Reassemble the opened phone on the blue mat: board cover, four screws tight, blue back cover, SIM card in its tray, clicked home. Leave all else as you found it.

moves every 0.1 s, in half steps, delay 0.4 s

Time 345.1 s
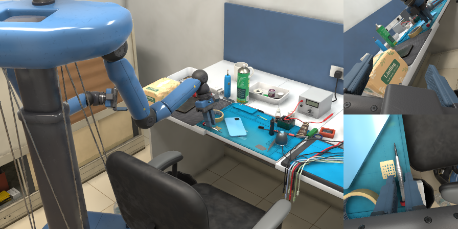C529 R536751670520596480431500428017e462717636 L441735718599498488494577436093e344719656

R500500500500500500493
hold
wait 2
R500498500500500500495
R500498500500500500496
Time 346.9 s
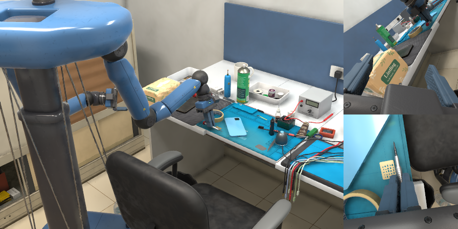C529 R536748670521596480430501429008e463717636 L441735718599498488494577436093e344719657

R576456518530584507500
R573454518528584512500
R573454518527586513500
R575454519524586516500
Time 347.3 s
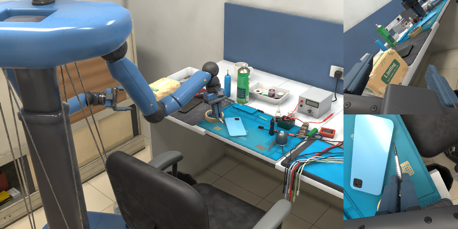C529 R549739673513599492405509470008e477710641 L441735718599498488494577436093e344719656

R575452519521586521500
R573452518520586526500
R573454518515586527500
R572454516514582528500
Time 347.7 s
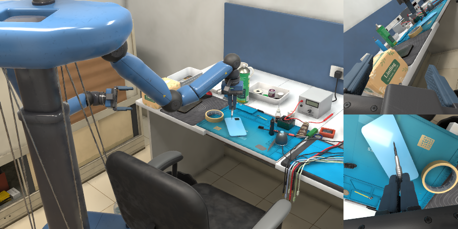C529 R565729677501600507406499535008e496698643 L441735718599498488494577436093e344719656

R556462515510564524500
R541472510505546520500
R535478510505538517500
R535478507504538516500
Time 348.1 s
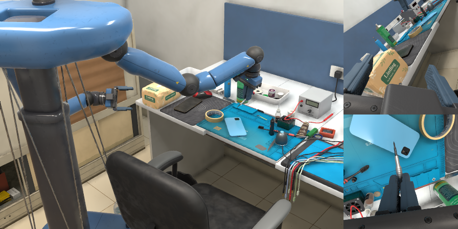C529 R582719681489597522449475582008e513678643 L441735718599498488494577436093e344719656

R524484504503528511500
hold
R501500501500502500500
hold
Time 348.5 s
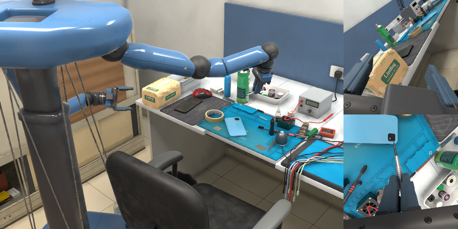C529 R590714683484594530482467593008e523659643 L441735718599498488494577436093e344719656

hold
hold
R499504499 L500502500
R499514499e501508501 L500512500e500514500
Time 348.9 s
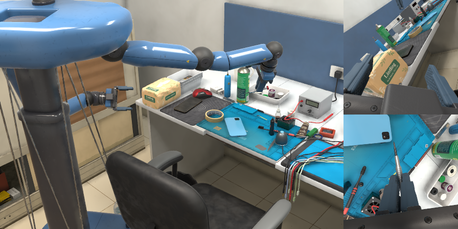C529 R592713684484593532488466593008e524655643 L441735718599498488494577436093e344719656

R500526500e503522500 L500528500e500530500
R500538500e501536501 L500540500e500540500
R500550500e500538500 L500550500e501540501
R500550500e501534501 L500548500e501538501
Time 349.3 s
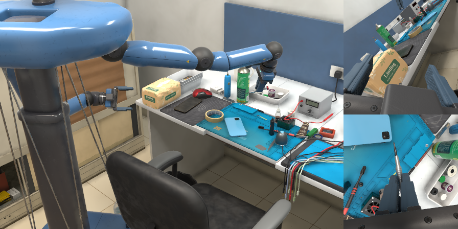C529 R591714684484593532488466593008e524656643 L441736718599498488494577436093e344720657

R500538500e500536500 L500538500e500538500
R499532499e500538500 L499534499e500538500
R499532499e500536500 L499534499e499538499
R500536500e500534500 L500536500e500538500
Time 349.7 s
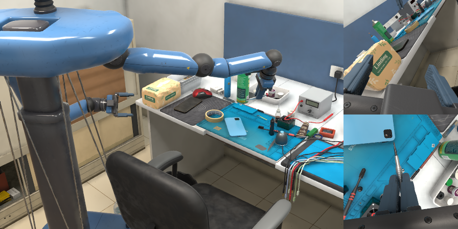C529 R592725684484593532488466593008e524664643 L441746718599498488494577436093e344728657

R500538500e500536500 L500538500e500540500
R500538500e500538500 L500538500e500540500
R500536500e500538500 L500538500e500540500
R500538500e500538500 L500538500e500540500
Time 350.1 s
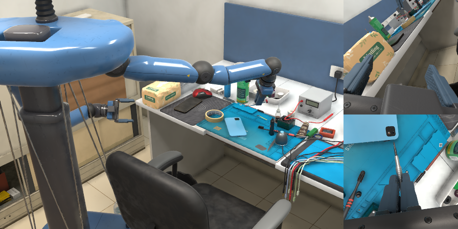C529 R591732684484593532488466593008e524672643 L441754718599498488494577436093e344737657

R499538499e500540500 L499538499e500540500
R499532499e500540500 L499534499e499540499
R500522500e500540500 L500524500e499540499
R500510500e500524500 Le499524499
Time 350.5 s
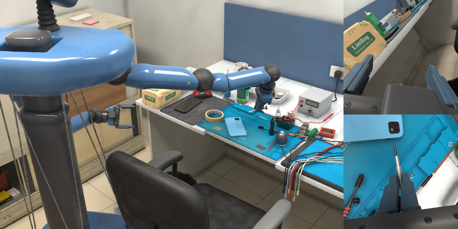C529 R592741684484593532488466593008e524681643 L441763718599498488494577436093e344745657

hold
hold
hold
hold
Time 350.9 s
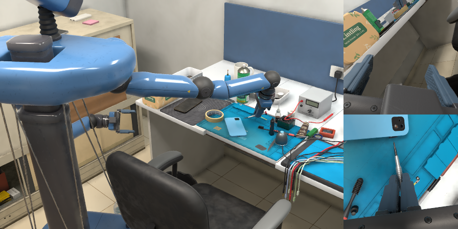C529 R592747684484593532488466593008e524689643 L441768718599498488494577436093e344753656

R497508500
R496514501
R496514501
R497508500
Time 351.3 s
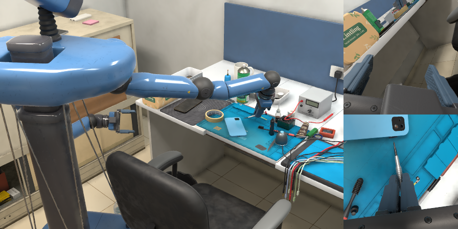C529 R592746684484593532488466593008e524688643 L441768718599498488494577436093e344753656

R494506500
R493504499
hold
R500500500
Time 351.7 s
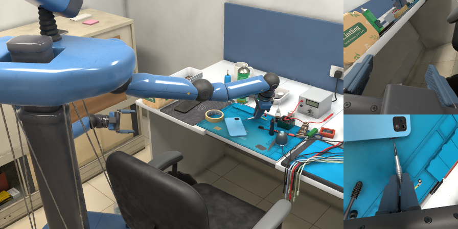C529 R591749684484593532488466593008e524691643 L441768718599498488494577436093e344753657

hold
hold
hold
R501500501
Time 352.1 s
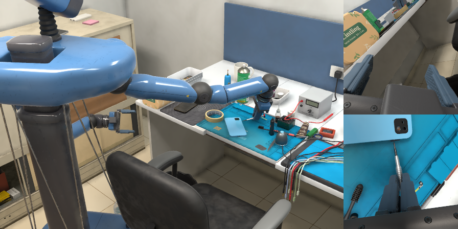C529 R590750684484593532488466593008e523694643 L441768718599498488494577436093e344753657

hold
R500500503
R499500501
R497498500
hold
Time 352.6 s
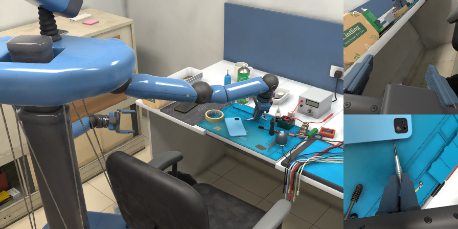C529 R590750684484593532488466593008e523693643 L441768718599498488494577436093e344753657

hold
hold
R497500500
R496500499
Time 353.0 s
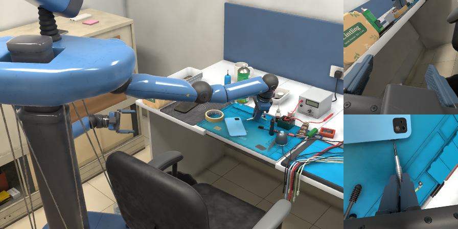C529 R590750684484593532488466593008e523694643 L441768718599498488494577436093e344753657

R494500500
R494500500
R494498500
R494498500
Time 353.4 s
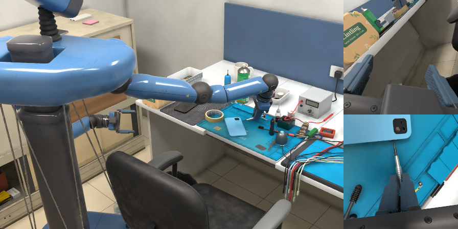C529 R590750684484593532488466593008e522695643 L441768718599498488494577436093e344753657

hold
hold
hold
R499498499
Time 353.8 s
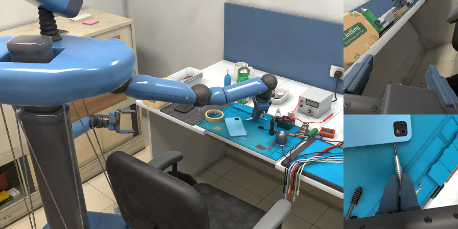C529 R589750684484593532488466593008e521697643 L441768718599498488494577436093e344753657

hold
R497498500
R496498499
hold
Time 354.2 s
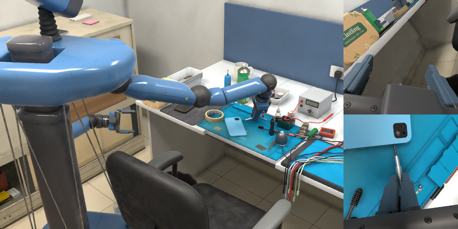C529 R588750684484593532488466593008e521698643 L441768718599498488494577436093e344753657

hold
hold
R503500500
R507498501
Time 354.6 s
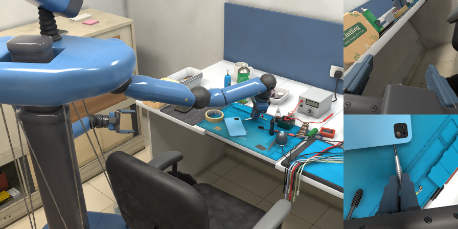C529 R588750684484593532488466593008e521699643 L441768718599498488494577436093e344753657

R508498500
R510498499
R511500500
R510498502
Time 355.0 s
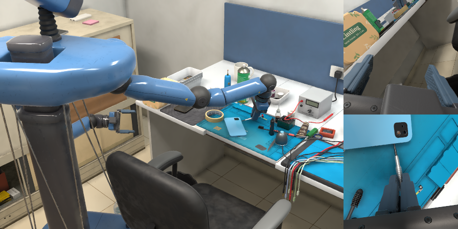C529 R588750684484593532488466593008e521697643 L441768718599498488494577436093e344753657

hold
hold
hold
hold
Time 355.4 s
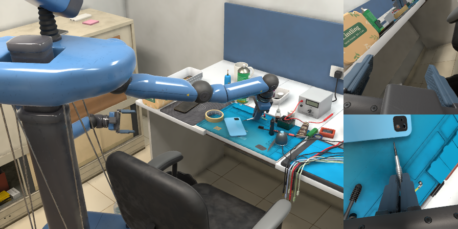C529 R591750684484593532488466593008e524691643 L441768718599498488494577436093e344753657

hold
R500498500503500500500 L498446513497496497460
R501496499507498501500 L500392525493492496460
R501494499508498500500 L500372528492492494460
R501492499508500500500 L501372527490492493500
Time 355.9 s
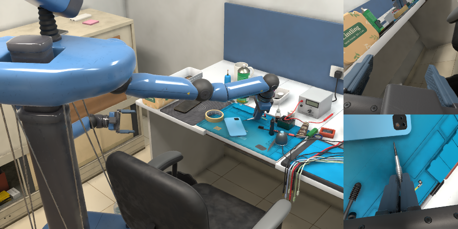C529 R591750684484593532488466593008e524690643 L441768718599498488494577436093e344753657

R500496500507498501500 L504374527487490493460
R501496501507498501500 L508374526480490494460
R501496499508498500500 L514384523459492495460
R501494499 L517392520438494497460
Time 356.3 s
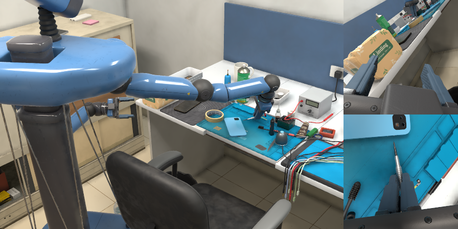C529 R591749684483591537487461591008e524691642 L441743724600494495501573431064e344753657

R500496500506500500500 L525400517426494496460
R500498500503500500500 L535408522422494495467
R500500500 L539422523422494495500
L539448520428496495500
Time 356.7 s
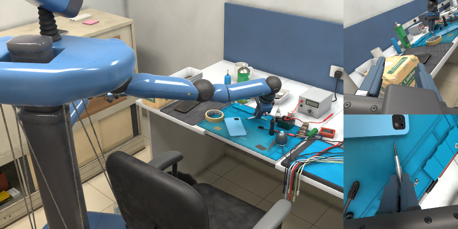C529 R591748684482589541486456589008e525690640 L444717729600491503507549413039e348751662

L538470519432496497500
L537478517436496498500
L538478516438496497500
L542482517436496495500
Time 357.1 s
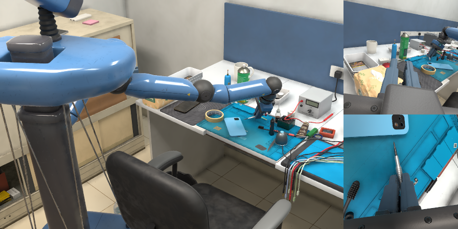C529 R591748684482589542486455588008e525690640 L452701733599493512512495401004e355747670

L547486516435496497500
L547486516438496497500
L548488515438494497500
L551492512436494498500
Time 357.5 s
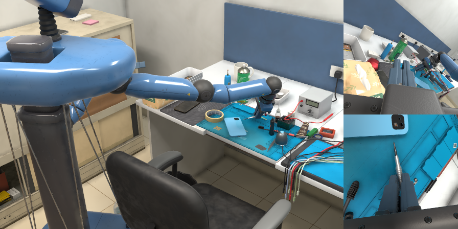C529 R591748684482589542486455588008e525690640 L461696737598498518514449415003e362742675

L554494509436494498500
L555494508436492498500
L555496505439492498500
L554498503439490498500
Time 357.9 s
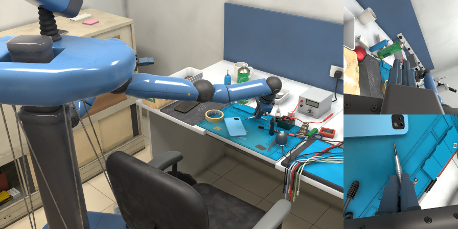C529 R591748684482589542486455588008e525690640 L472694741598505521515415449003e371737680

L552500502439488498500
L554500501438488497500
L554502498439488498500
L552502493441486499500
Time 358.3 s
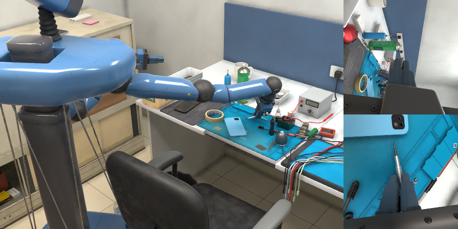C529 R592748684482589542486455588008e525690640 L484693742596514522516401494003e380729683

L550504491439484501500
L550506488439484501500
L552508485432480499500
L562514472417474501500
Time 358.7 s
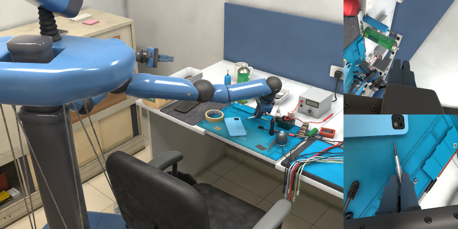C529 R592748684482589542486455588008e525690640 L496694742594523523513409540003e388721684

L568522461404466502500
L566528453400460503500
L554526452414464503500
L529514472452480502500
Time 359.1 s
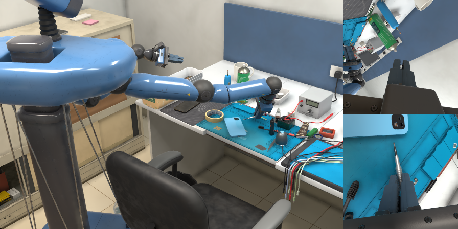C529 R591748684482589542486455588008e525690640 L509696738591536521503444583003e398711684

L506504492484494501500
hold
hold
hold
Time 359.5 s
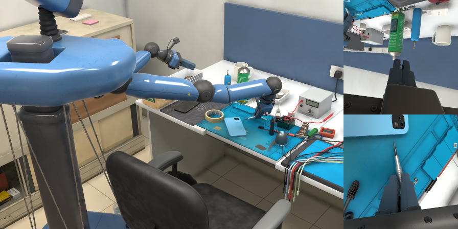C529 R592748684482589542486455588008e525690640 L521701729585550516482499598003e406700681

hold
hold
L499504501
Re499518499 L497510500e500514500
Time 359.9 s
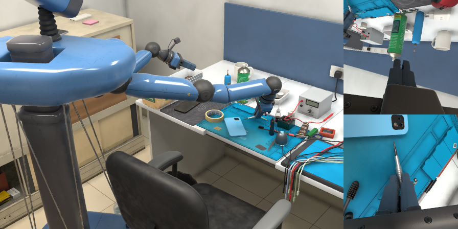C529 R591748684482589542486455588008e525690640 L520701729585550516481500598003e406700682

R499498499e499528499 L499518499e500524500
Re500532500 L500526500e500528500
R500496500e500530500 L500528500e500530500
Re500532500 L500534500e500536500
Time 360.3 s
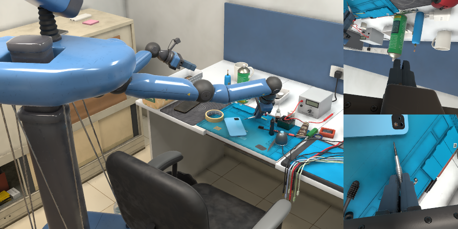C529 R591748684482589542486455588008e525691640 L520702729585550516481500598003e406701682

Re503532500 L500536500e500538500
Re503532500 L500538500e500540500
R500498500e503530500 L500536500e500540500
Re503526500 L500536500e500538500
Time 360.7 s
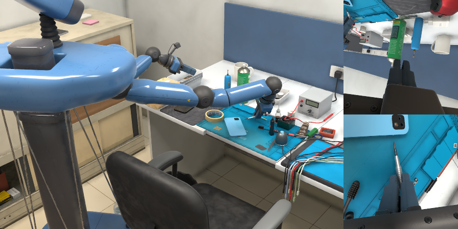C529 R592748684482589542486455588008e524699640 L520709729585550516481500598003e406708682

Re503522500 L499532499e500534500
Re503518500 L499528499e500530500
R499500499e503514500 L500524500e500526500
Re503510500 L500518500e500518500
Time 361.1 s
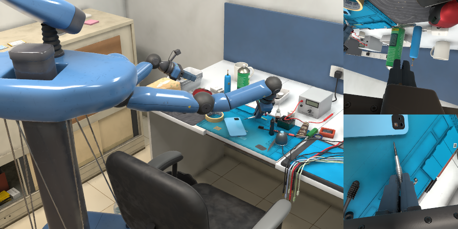C529 R591748684482589542486455588008e525706640 L520718729585550516481500598003e406717682

R500500500 L500508500
hold
hold
hold
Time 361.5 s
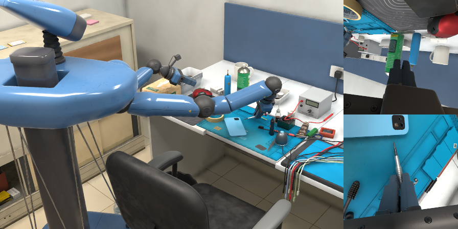C529 R591748684482589542486455588008e526709640 L520723729585550516481500598003e406722682

R499500501
R497500508500498500500 B500500498
R493500515 B501500494
R493498515500498500500 B501501493
R497500508
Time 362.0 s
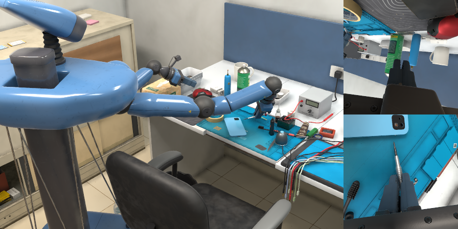C529 R591748684482589542486455588008e525709640 L520724729585550516481500598003e406722682

hold
hold
hold
hold
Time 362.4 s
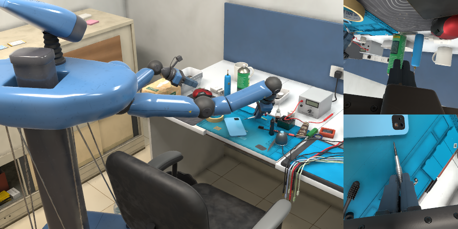C529 R591748684482589542486455588008e525709640 L522724728585550515483500599003e407722682

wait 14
R499498499500502500500
R500498494500508500500
R499500490500516500500
R499500487500520500500
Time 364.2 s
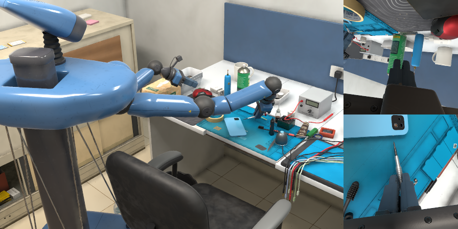C529 R591748685482589542486455588008e525709640 L522724728585550515483500599003e407722682

R499500487500522500500
R499498487500522500500
R499500487500520500500
hold
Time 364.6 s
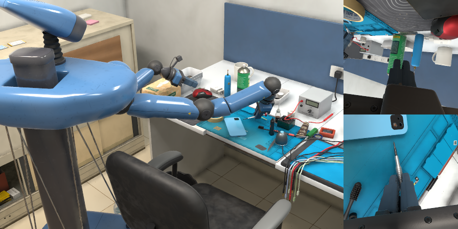C529 R591748683486589543494455589008e524715639 L522724728585550515483500599003e407722682

hold
hold
R499498501
R496498507 B500500498
